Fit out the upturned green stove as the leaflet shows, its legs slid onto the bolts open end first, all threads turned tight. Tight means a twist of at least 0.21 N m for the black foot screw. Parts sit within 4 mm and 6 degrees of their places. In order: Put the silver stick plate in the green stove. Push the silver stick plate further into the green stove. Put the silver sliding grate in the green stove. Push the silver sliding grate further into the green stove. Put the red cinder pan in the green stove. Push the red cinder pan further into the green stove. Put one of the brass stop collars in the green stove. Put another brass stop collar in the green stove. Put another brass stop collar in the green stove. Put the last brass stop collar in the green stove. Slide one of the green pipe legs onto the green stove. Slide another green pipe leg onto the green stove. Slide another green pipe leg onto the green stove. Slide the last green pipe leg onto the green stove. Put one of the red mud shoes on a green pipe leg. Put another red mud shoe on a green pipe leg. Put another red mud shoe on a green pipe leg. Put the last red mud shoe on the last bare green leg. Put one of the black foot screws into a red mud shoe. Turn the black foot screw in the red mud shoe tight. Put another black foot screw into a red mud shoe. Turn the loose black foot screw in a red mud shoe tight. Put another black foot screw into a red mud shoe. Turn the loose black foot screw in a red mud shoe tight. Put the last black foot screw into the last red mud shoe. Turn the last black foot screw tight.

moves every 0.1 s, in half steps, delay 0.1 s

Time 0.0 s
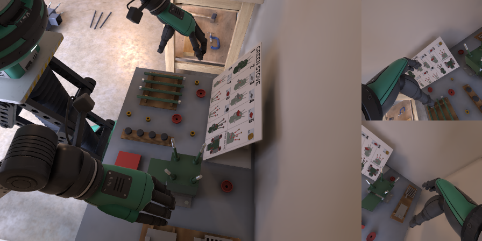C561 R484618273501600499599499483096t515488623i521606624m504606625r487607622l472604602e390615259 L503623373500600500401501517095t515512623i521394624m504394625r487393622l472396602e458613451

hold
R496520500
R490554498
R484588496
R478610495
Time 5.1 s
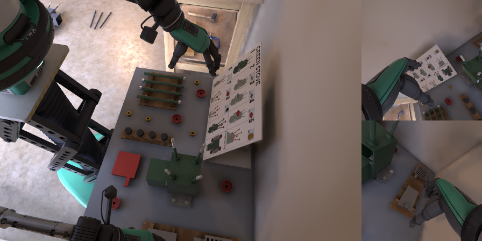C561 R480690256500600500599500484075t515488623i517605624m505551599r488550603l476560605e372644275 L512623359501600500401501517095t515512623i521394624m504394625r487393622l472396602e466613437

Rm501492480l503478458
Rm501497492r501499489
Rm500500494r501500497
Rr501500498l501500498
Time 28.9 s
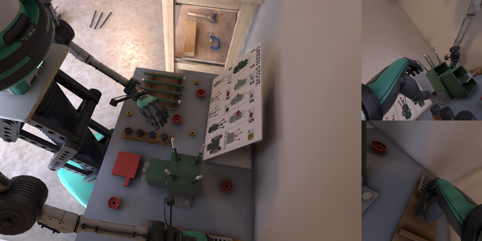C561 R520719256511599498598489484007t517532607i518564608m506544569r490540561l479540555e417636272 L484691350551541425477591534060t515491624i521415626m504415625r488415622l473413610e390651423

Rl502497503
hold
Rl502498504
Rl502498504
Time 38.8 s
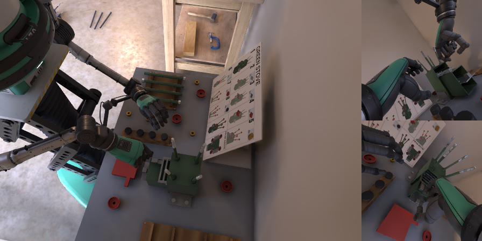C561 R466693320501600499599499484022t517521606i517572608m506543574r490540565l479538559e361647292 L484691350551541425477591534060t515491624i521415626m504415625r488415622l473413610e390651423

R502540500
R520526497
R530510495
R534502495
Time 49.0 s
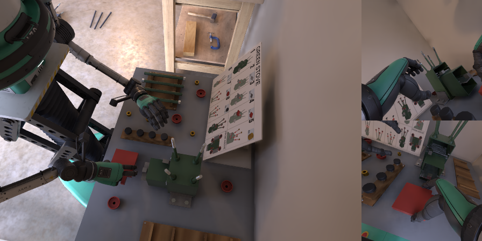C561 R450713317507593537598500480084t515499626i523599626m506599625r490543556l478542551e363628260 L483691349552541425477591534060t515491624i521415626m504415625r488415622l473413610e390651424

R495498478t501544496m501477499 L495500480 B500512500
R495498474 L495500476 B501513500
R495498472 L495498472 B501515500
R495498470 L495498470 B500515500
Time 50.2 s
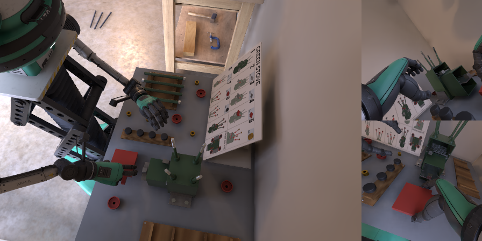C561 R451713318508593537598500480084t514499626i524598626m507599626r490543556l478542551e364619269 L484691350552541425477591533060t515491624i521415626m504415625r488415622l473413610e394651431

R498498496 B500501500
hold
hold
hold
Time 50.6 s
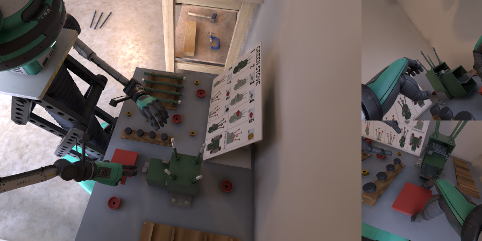C561 R450713317508593537598500480084t515499626i523598626m507598626r490543556l478542551e364619269 L483691349552541425477591534060t515491624i521415626m504415625r488415622l473413610e394651431

hold
Re492504506
Re481512519
Re475514525
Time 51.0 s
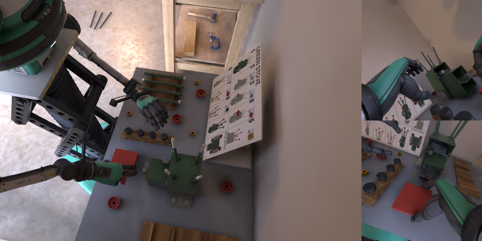C561 R450713318507593537598500480084t515499626i523598626m507598626r490543556l478542551e362620271 L484691349552541425477591534060t515491624i521415626m504415625r488415622l473413610e394651431

Re473516527
Re473516529
Re475516531
Re477514531
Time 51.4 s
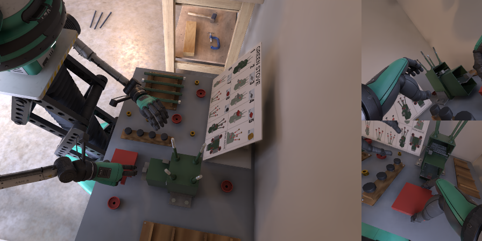C561 R450713318507593537598500480084t515499626i523598626m507598626r490543556l478542551e356623277 L483691349552541425477591534060t515491624i521415626m504415625r488415622l473413610e394651431

R500498498
hold
hold
hold
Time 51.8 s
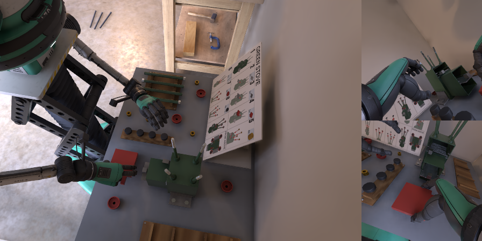C561 R450713317507593537598500480084t515499626i523598626m507598626r490543556l478542551e355624279 L483691349552541425477591534060t515491624i521415625m504415625r488415622l473413610e394651431

R500474502
R498448500
R500430500t504544496i497474501
R506420498500502500500
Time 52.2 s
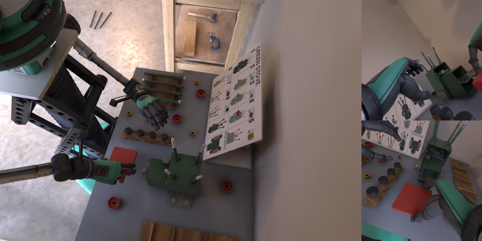C561 R450704317508593537598500480084t515499626i523598626m507598626r490543556l478542551e353620276 L483691349552541425477591534060t515491624i521415626m504415625r488415622l473413610e394651431

R526418495500508500500
R544424493500516500500
R552440491500530500500
R550456491500542498500
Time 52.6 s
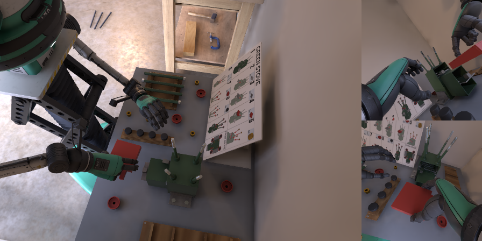C561 R458688316512593536594500467084t516499625i522598626m506598626r490543556l478542551e352621278 L484691349552541425477591534060t515491624i521415626m504415625r488415622l473413610e394651431

R536474495500550498500
R520486497500556500500
R512494500500556500500e491560618
R512496502500556498500t501544496i499475502e503550616
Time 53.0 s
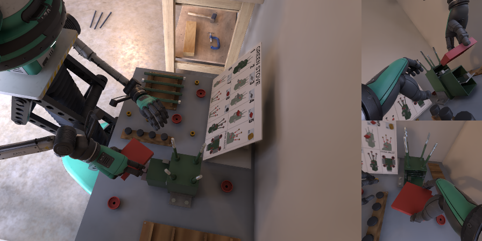C561 R464685314526592528574500433084t517499625i522598626m506598626r490543556l478542551e349635301 L483691349552541425477591534060t515491624i521415626m504415625r488415622l473413610e394651431

R512496504500556498500e513542610
R510496504500556500500e528534575
R510496504500556500500e541530533
R512498502498556498500e552530511
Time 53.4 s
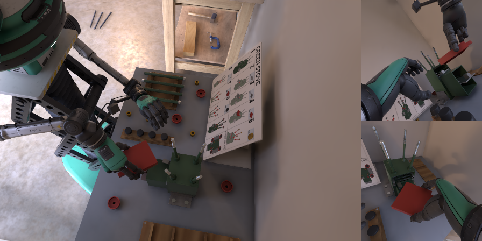C561 R467684314536592516540500408084t516499625i522598626m506598626r490543556l478542551e354643317 L483691350552541425477591534060t515491624i521415626m504415625r488415622l473413610e394651431

R512498502498556500500e562530502
R514498504500556500500e572528498
R522500501500552500500t501544497i499475502e580526498
R530502499500544500500e582522500
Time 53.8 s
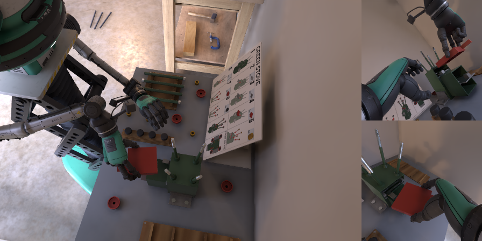C561 R471684313540592497495499400084t515499625i523598626m506598626r490543556l478542551e369649317 L483691349552541425477591534060t515491624i521415625m504415625r488415622l473413610e394651431

R532502499500530500500e570516496
R528502499500516500500e550510501
R516500500500506500500e524504503
R504498500500502500500
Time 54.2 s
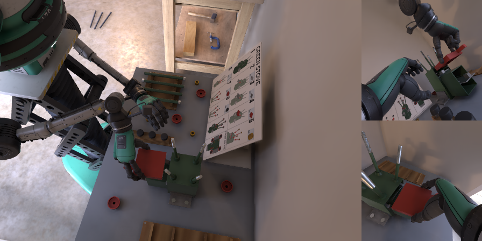C561 R476685313539592493483500401084t514499625i523597626m507598626r490543556l478542551e380652318 L484691349552541425477591534060t515491624i521415626m504415625r488415622l473413610e394651431

hold
hold
hold
R500500498500500498500
R500500498500502496500
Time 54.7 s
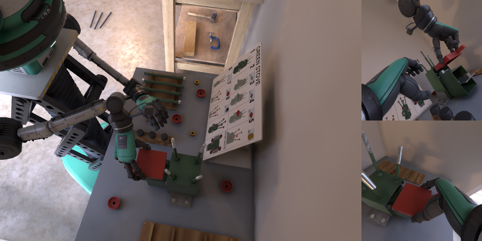C561 R476685313540591493483500401084t514499625i523597626m507598626r490543556l478542551e380651318 L484691349552541425477591534060t515491624i521415626m504415625r488415622l473413610e394651431

R502502498500504494500
R504502498500502494500
R506502498500502496500t504544497e504500492
R508502498e512500486
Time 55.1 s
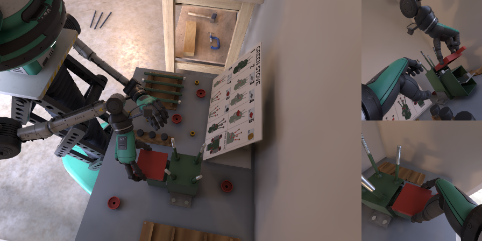C561 R477686312543590492481500402084t514499625i523597626m507598626r490543556l478542551e380651317 L483691349552541425477591534060t515491624i521415626m504415625r488415622l473413610e394651431

R510500500e514500484
R510500500e514500484
R508498498
R508498498
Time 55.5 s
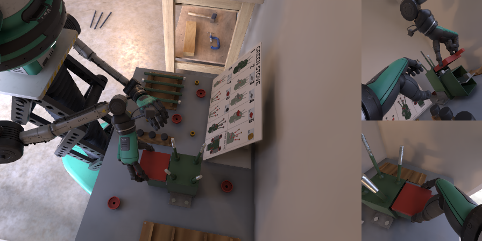C561 R479687312543590492481500402084t514499625i523598626m507598626r490543556l478542551e383651314 L484691349552541425477591534060t515491624i521415625m504415625r488415622l473413610e394651431

R510496500
R510498500
R508498500
R506498500
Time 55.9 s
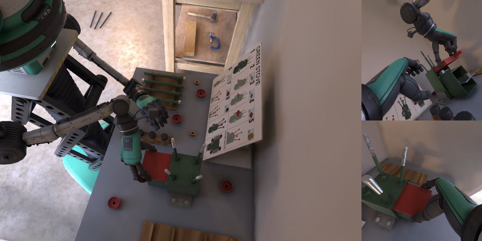C561 R481687312543590492481500402084t514499625i523598626m507598626r490543556l478542551e385652315 L483691349552541425477591534060t515491624i521415626m504415625r488415622l473413610e394651431

hold
Rt505544497i498475502
R500496500
hold
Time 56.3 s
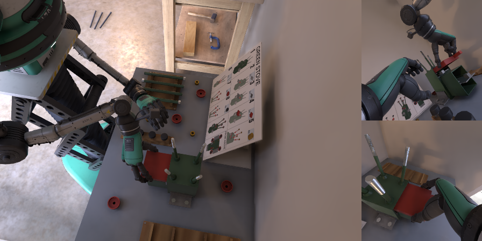C561 R482687312543590492481500402084t515498625i523598626m507598626r490543556l478542551e385652315 L483691349552541425477591534060t515491624i521415625m504415625r488415622l473413610e394651431

hold
hold
R508500498500500496500
R516502498498500494500
R524502495498500492500
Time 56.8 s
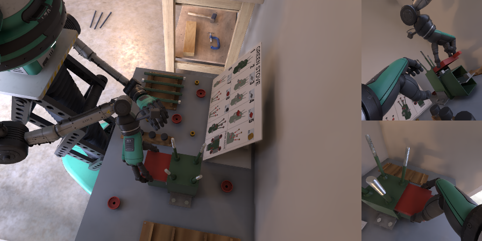C561 R484687311545589491481500402084t516498625i523598626m506597626r490543556l478542551e386652315 L483691349552541425477591534060t515491624i521415626m504415625r488415622l473413610e394651431

R528502495498500490500
R526502497500498490500t502544496e516498490
R520500499500500492500e515496482
R510500498
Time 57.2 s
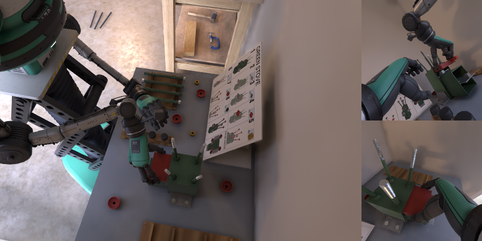C561 R490688310551586491481501402084t516499625i523598626m506597626r490543556l478542551e389651313 L483691349552541425477591534060t515491624i521415626m504415625r488415622l473413610e394651431

hold
R500498500
hold
R500500500t501533500i499481502m500484500
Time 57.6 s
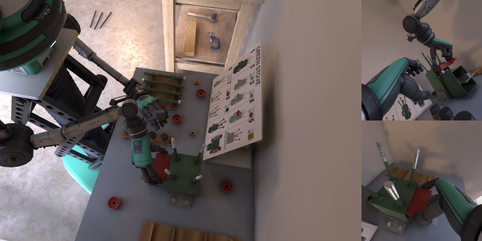C561 R490688310551586490481500402084t515499625i523598626m506597626r490543556l478542551e390651313 L483691349552541425477591534060t515491624i521415625m504415625r488415622l473413610e394651431

Rt500511501i499494501m500494500
Rt500499500i500501500m500501500
Ri500501500m500501500
Rt501499500i500501500m500502500
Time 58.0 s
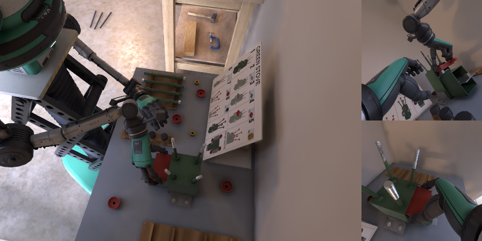C561 R490688310551586490481500402089t515496625i523600626m506599626r490543556l478542551e390651313 L483691349552541425477591534060t515491624i521415626m504415625r488415622l473413610e394651431

Rt501499500i500501499m500502500
Rt501498500i500502499m500503500
Rm500502500
Rt500498500i500502500r500499501l500499501
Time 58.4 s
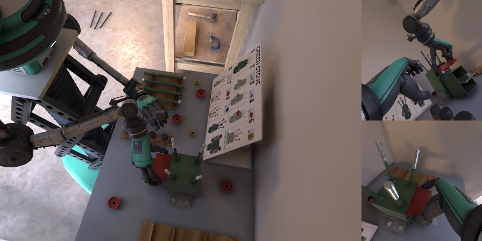C561 R490688310551586491481501402093t516494625i523602625m506602626r490543556l478542551e389651313 L483691349552541425477591534060t515491624i521415626m504415625r488415622l473413610e394651431

Rt500497499m500501499r500499502l500498504
Rm500502499r500498506l500499503
Ri501500500r500499504l501498503
Rt500499500i501501500r500499507l501499504
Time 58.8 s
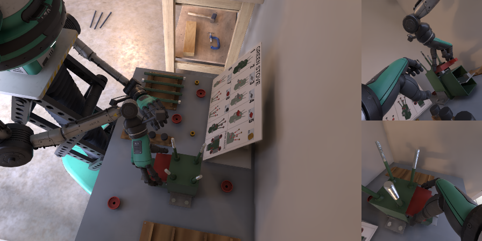C561 R490688310551586491481501402096t516491624i523603625m506604625r490541560l478540555e389651313 L483691349552541425477591534060t515491624i521415626m504415625r488415622l473413610e394651431

Rr500499505
Rl500501503
Rl500500502
Rr500500501
R500496500
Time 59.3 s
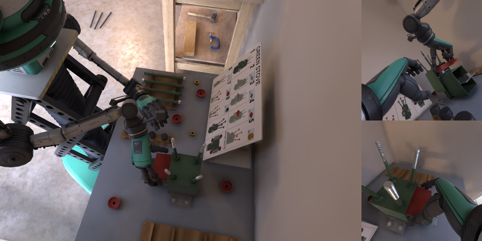C561 R490688310551586491481501402096t516490624i524604625m506604625r490540565l478539559e389651313 L483691349552541425477591534060t515491624i521415625m504415625r488415622l473413610e394651431

R498486502
R492476504
R468480517
R445490530
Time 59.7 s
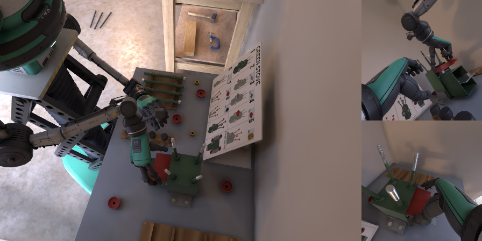C561 R488684311551585491481501402096t516490624i524604625m506604625r490540566l478539559e387651313 L484691349552541425477591534060t515491624i521415626m504415625r488415622l473413610e394651431

R431496536
R431500536e448494497
R441508532
R453520525
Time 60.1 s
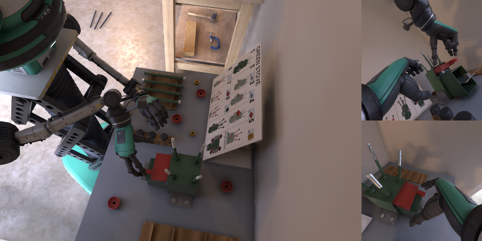C561 R474684319551585491481501402096t516490624i524604625m506604625r490540566l478539559e376650313 L483691350552541425477591534060t515491624i521415626m504415625r488415622l473413610e394651431

R478530515
R502534504
R522520497
R532502495
